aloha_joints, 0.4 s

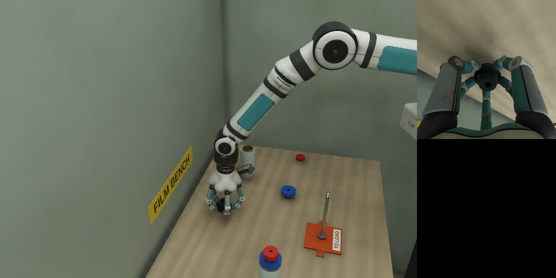R joints 16 71 72 0 34 -73, 680 -174 856, 7 -2 -100, 55 83 2, 47, tips 0 -30 146, 31 -9 146, 20 27 146, -19 25 146, -28 -9 146. Torso joints 858. Base. Camera 767 764 1675, -4 -86 -51, -99 9 -6
[0.276, 1.235, 1.249, 0.006, 0.586, -1.267, 0.30, 0.000, -0.030, 0.146, 0.031, -0.009, 0.146, 0.020, 0.027, 0.146, -0.019, 0.025, 0.146, -0.028, -0.009, 0.146, 0.858, 0.000, 0.000, 0.000]

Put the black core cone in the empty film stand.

[0.236, 0.920, 1.752, -0.007, 0.262, -1.253, 0.20, 0.000, -0.013, 0.138, 0.006, -0.003, 0.134, 0.004, 0.006, 0.134, -0.002, 0.006, 0.134, -0.006, -0.002, 0.135, 0.858, 0.000, 0.000, 0.000]
